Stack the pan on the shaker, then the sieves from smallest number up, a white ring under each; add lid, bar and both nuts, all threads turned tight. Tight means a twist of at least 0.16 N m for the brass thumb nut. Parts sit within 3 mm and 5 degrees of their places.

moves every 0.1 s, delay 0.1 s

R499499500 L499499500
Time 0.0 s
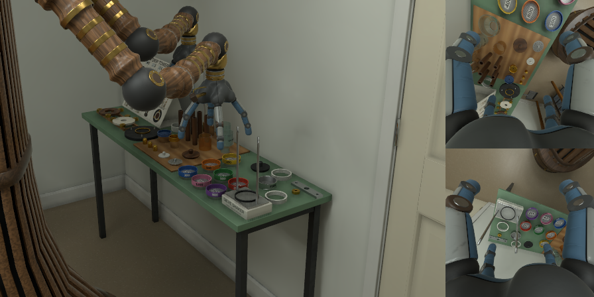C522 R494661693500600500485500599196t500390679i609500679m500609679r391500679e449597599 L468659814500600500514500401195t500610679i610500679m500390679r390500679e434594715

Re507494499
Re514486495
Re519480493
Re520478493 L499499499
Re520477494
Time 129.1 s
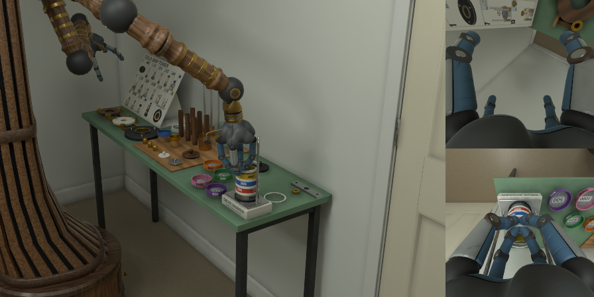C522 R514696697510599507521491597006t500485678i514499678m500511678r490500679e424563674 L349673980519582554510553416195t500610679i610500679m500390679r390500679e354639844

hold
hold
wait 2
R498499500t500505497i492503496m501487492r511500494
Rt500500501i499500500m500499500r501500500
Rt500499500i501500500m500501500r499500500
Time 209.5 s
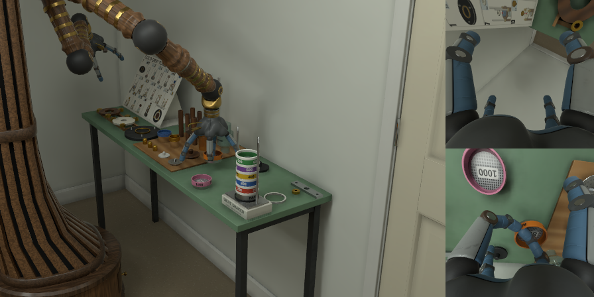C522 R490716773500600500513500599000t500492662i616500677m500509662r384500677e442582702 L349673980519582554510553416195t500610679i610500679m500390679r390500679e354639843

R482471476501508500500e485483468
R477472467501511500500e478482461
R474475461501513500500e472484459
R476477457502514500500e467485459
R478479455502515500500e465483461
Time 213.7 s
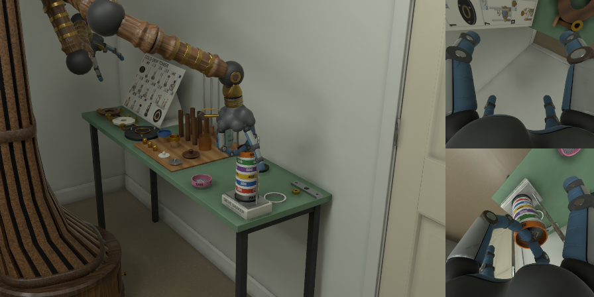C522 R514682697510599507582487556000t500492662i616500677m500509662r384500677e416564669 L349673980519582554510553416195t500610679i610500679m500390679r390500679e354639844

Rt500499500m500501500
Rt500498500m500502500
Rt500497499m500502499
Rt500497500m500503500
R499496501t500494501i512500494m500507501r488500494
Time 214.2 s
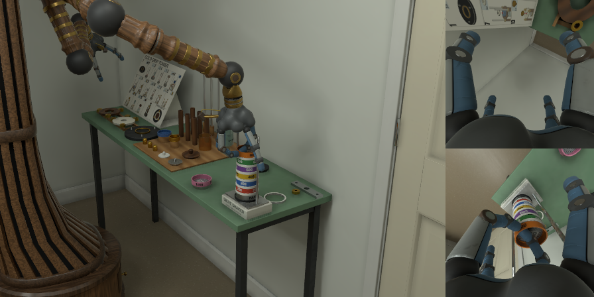C522 R513683697510599507582487556003t500489662i616500677m500511661r384500677e416564669 L349673980519582554510553416195t500610679i610500679m500390679r390500679e354639844

R499492501i517500491m500508502r481500489
R499488501i517500490m500505501r481500488e504492500
R497486500i516500489m500501500r484500489
R489482496t500499500i513500490r489500491
R481480492500499501500i509500492r492500494
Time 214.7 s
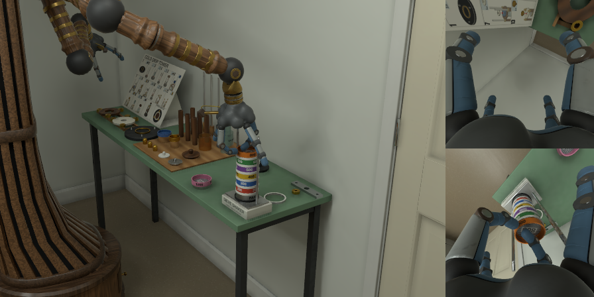C522 R513678697511599507582487556015t500483663i639500664m500518663r360500663e414560666 L349673980519582554510553416195t500610679i610500679m500390679r390500679e354639844

R481476495500496501500
R485473505500493501500i503500498r498500498
R490470517499490502500e504478499
R494469529498488503500r499500499
R498472540496486504500r495500496
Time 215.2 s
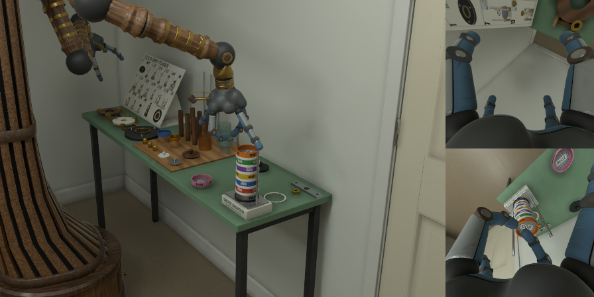C522 R505664699508599506574490566016t500483663i646500657m500518663r358500661e411548663 L349673980519582554510553416195t500610679i610500679m500390679r390500679e354639844

R499477547496484504500r495500496e527484516
R499483547497484503500e529487519
R499487542497487503500
R499491533498490502500
R499495525499492501500
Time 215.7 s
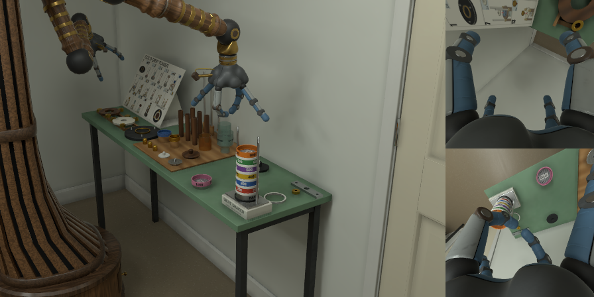C522 R505654723501600501554499584016t500483663i646500658m500518663r355500659e424542671 L349673981519582554510553416195t500610679i610500679m500390679r390500679e354638843

R499496513
hold
hold
hold
B500497501
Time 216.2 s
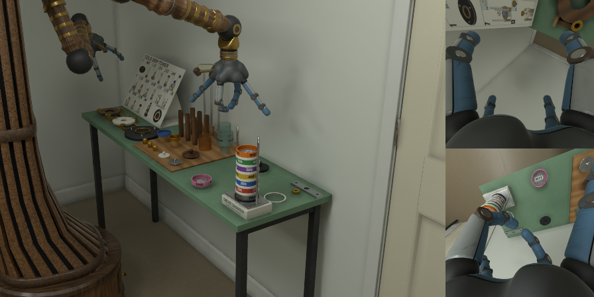C522 R505653727500600500550500587016t500483663i646500658m500518663r355500659e426542673 L349673980519582554510553416195t500610679i610500679m500390679r390500679e354638843

B500492501
B501486502
B502480504
B502474505
B502469505
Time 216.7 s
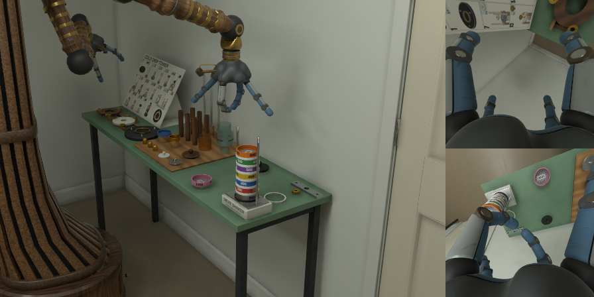C522 R509653723500600500549500587016t500483663i646500658m500518663r355500659e431542666 L351673975519582554511553416195t500610679i610500679m500390679r390500679e357638836

B503465506
B504461507
B504456508
B504453509
B504450509
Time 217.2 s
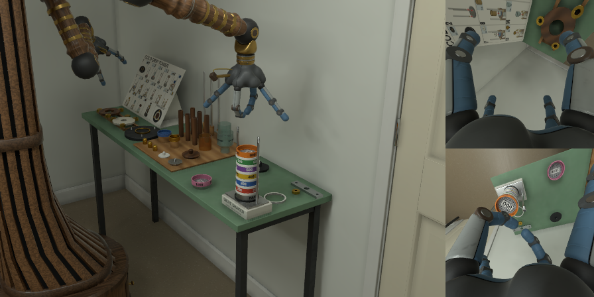C522 R522653709500600500547499588016t500483663i646500658m500518663r355500659e446542649 L356673956518582554513553416195t500610679i610500679m500390679r390500679e367638817

B505447509
B505444510
B505443511
B505443511
B506442510
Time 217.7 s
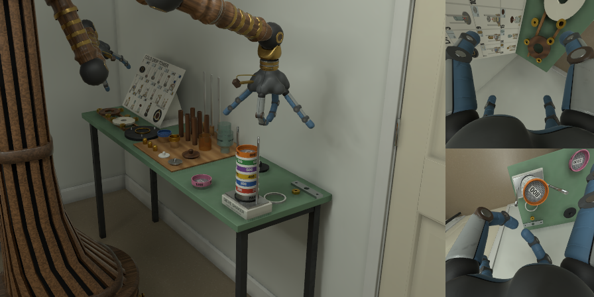C522 R540653690500600501543499590016t500483663i646500658m500518663r355500659e467542628 L365673931515582555517553417195t500610679i610500679m500390679r390500679e382638792

B505442510
B505443510
B505445510
B505447510
B504449510
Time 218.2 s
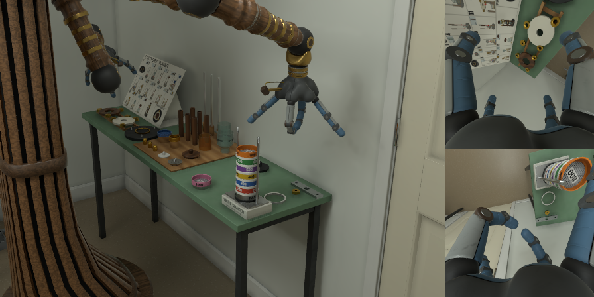C522 R560653671500600501540499592016t500483663i646500658m500518663r355500659e489542606 L376673905513582556520553418195t500610679i610500679m500390679r390500679e397638767

B504452509
R498498501 B504456508
B504460507
B503464506
B503469505
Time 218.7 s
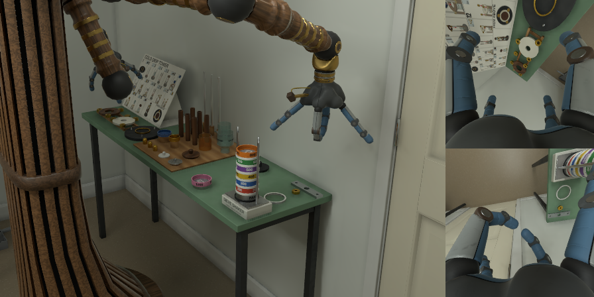C522 R575653657500600501537499593016t500483663i646500658m500518663r355500659e506542591 L384673885511582556523553418195t500610679i610500679m500390679r390500679e409638749

B502474505
B502479504
B501485503
B501491502
hold
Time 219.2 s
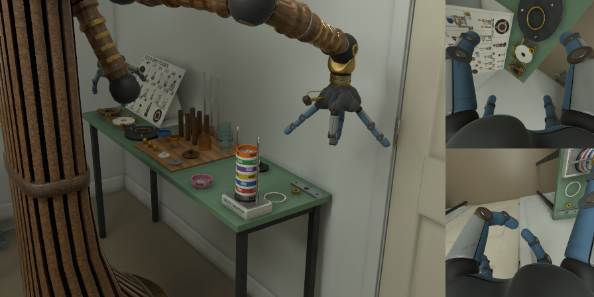C522 R583653651500600501535499594016t500483663i646500658m500518663r355500659e514541584 L389673875511582556524553419195t500610679i610500679m500390679r390500679e415638741

hold
hold
hold
hold
hold
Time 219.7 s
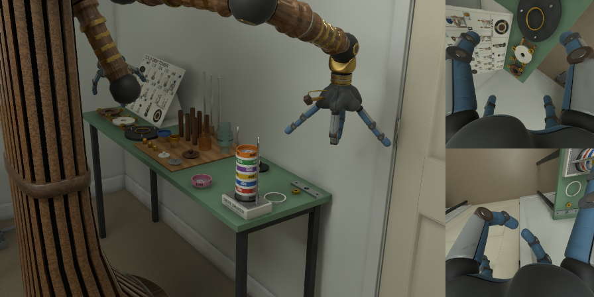C522 R583653651500600500535499594016t500483663i646500658m500518663r355500659e514542584 L388673876511582556524553418195t500610679i610500679m500390679r390500679e415638741

R495507508500493500500t500499500m500501500
R491514518500486500500
R489519523500483500500
R488520524500482500500
R488520523500482499500e511510515
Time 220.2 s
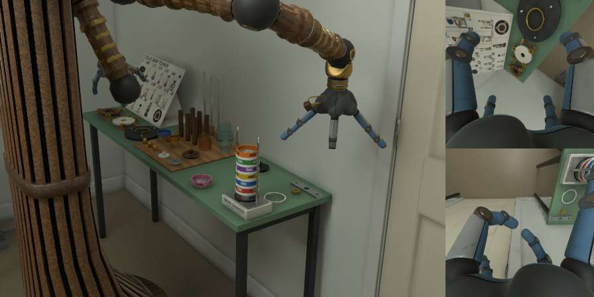C522 R581660658500600501515499599017t500482663i646500658m500518663r355500659e517547588 L389673875511582556524553419195t500610679i610500679m500390679r390500679e415638741

R488520523500482499500
R488520523500482500500
R489520523500482500500
R489520523500482499500
R488521523500482499500
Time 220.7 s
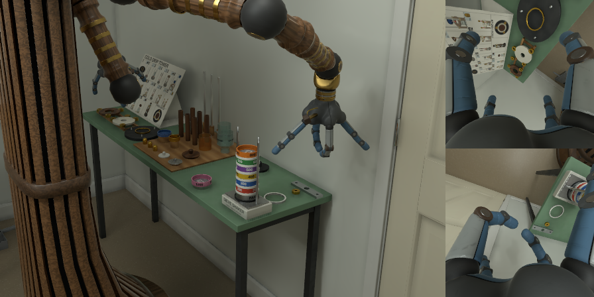C522 R575672671500600500480499598017t500482663i646500658m500519663r355500659e522554596 L389673875511582556524553419195t500610679i610500679m500390679r390500679e415638741

R488520523500482500500e510511519
R488520523500482500500
R489520523500482500500
R489521523500482500500
R489521523500482499500
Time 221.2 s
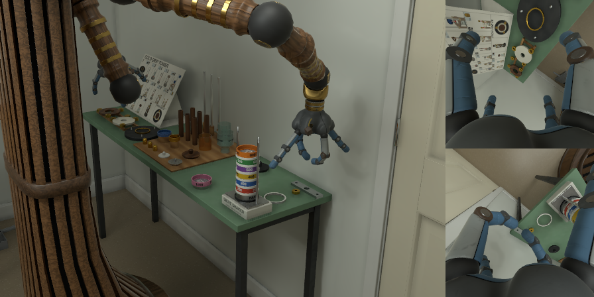C522 R570684684499600500447499585017t500482663i646500658m500519663r355500659e527561607 L389673875511582556524553419195t500610679i610500679m500390679r390500679e415638741

R489521523500482499500
R488521523500482499500e508512524
R488521522500482500500e508512526
R489522523500481500500e506514525
R489523523500481499500e505516525
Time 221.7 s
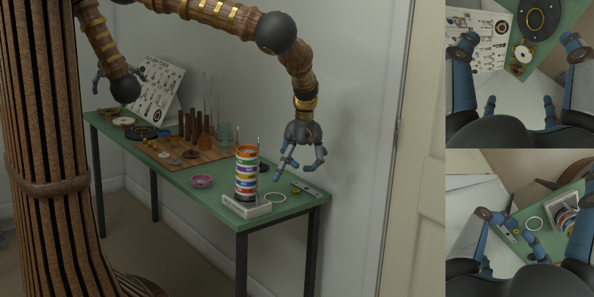C522 R564697697499600500421499561017t500482663i646500658m500519663r355500659e531568619 L389673875511582556524553419195t500610679i610500679m500390679r390500679e415638741

R489523523500482499500e504516526
R488524523501483500500e503516526
R488526523500482499500
R489528522500482499500
R491530520500484499500
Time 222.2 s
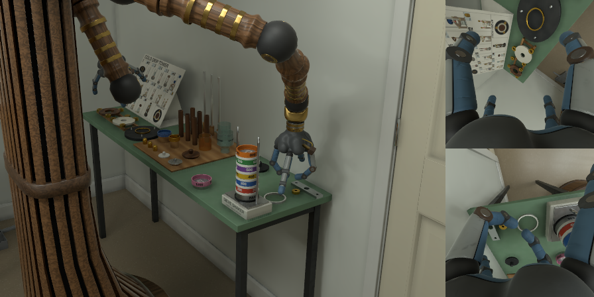C522 R559712710500600500404500529017t500482663i646500658m500519663r355500659e533577634 L389673875510582556524553419195t500610679i610500679m500390679r390500679e415638741

R491532516500487500500
R494529510501492500500
R497523505501497499500
R498512502e494514505
R498502500500500499500e497507501
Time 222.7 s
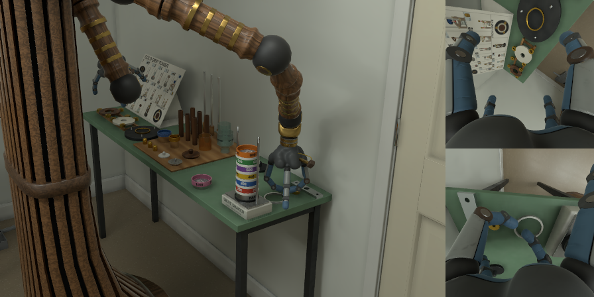C522 R556727716499600500401499512017t500482663i646500658m500519663r355500659e530588642 L389673875511582556524553419195t500610679i610500679m500390679r390500679e415638741

Re499502500
hold
hold
hold
hold
R499506500
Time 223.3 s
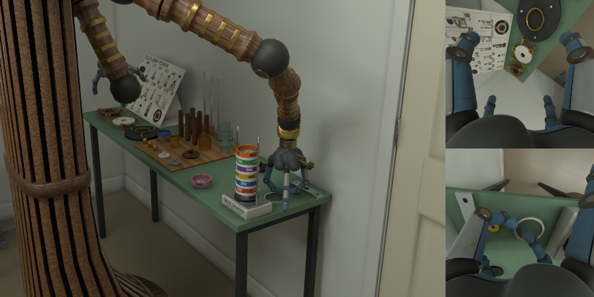C522 R556727716500600500401500512017t500482663i646500658m500519663r355500659e530588642 L389673875511582556524553419195t500610679i610500679m500390679r390500679e415638741

R499512500
R498514501
R499512500t500503500m500497500
R499509500t500505500m500495500
R499506500t500505500
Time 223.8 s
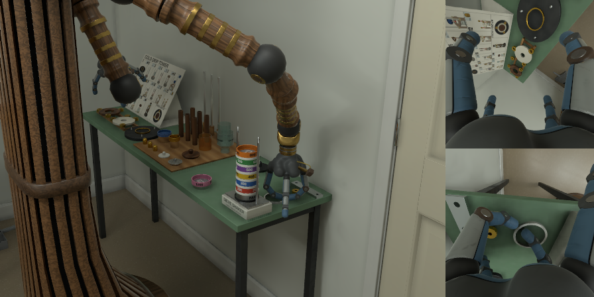C522 R556734716500600500401500512012t500485663i646500658m500516663r355500659e528593644 L389673875511582556524553419195t500610679i610500679m500390679r390500679e415638741

R499503500t500505500m500495500
Rt500504501m500496501
Rt500503501m500497501
Rt500499500m499500500r499500499
Rt500501498i497500503m500497497r501500501
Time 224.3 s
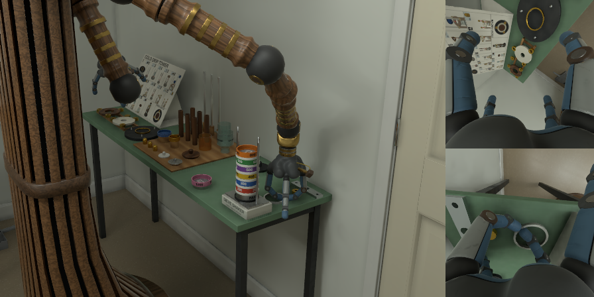C522 R556734716500600500401500512001t500490662i646500658m500511662r356500659e528593645 L388673875511582556524553419195t500610679i610500679m500390679r390500679e415638741

Rt500503497i493500506m500494495r505500504
Ri493500506r509500507
Ri492500506r508500507
Ri492500506r508500506
Ri492500506r508500506
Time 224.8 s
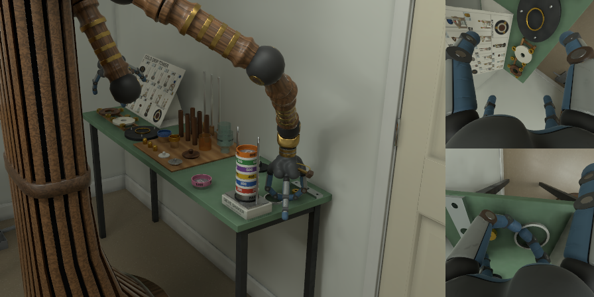C522 R557735716500600501401500512000t500491660i636500666m501510660r361500664e527594644 L388673875511582556524553419195t500610679i610500679m500390679r390500679e415638741

Ri492500505r509500507
Ri492500505r508500506
hold
Rt500503498i494500503
hold
Ri495500502
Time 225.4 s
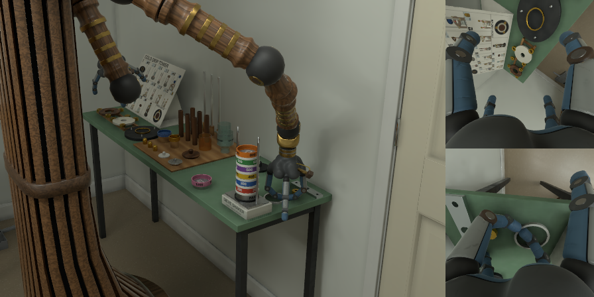C522 R556735717500600502401500512000t500491661i621500675m501510660r363500666e527594644 L388673875511582556524553419195t500610679i610500679m500390679r390500679e415638741

Ri495500502
Ri495500502
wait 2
R499499498
R499497498
R499494498
R499490499
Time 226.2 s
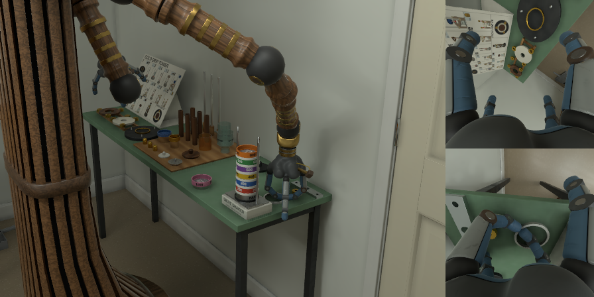C522 R556734716500600502401500512000t500491661i617500676m501510660r365500667e528593643 L389673875511582556524553419195t500610679i610500679m500390679r390500679e415638741

R499488500i499500501
R499487500
R499488500
R499489500e504493501
Re503495503
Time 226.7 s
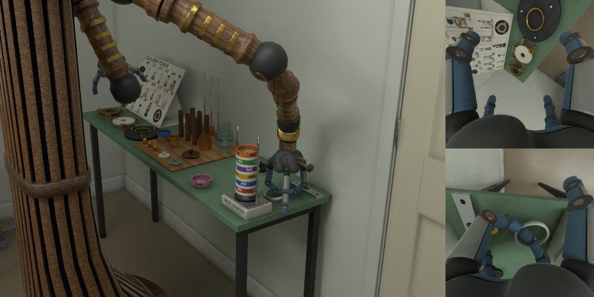C522 R556728716500600500401500512000t500491661i616500677m501510661r370500671e530589641 L389673875511582556524553419195t500610679i610500679m500390679r390500679e415638741

R499497501
hold
Rm499494497
hold
Rm499494496
Rt500504498
